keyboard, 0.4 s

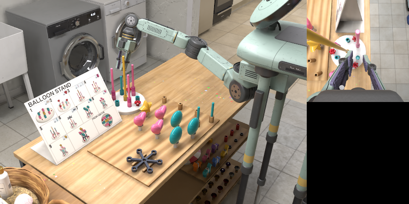R -179 868 1707, -26 90 -34, -79 0 62, 28. Base. Camera 1068, 0 54 84, 100 1 0

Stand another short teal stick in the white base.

> d70 r55 s9 i3 e1 l3
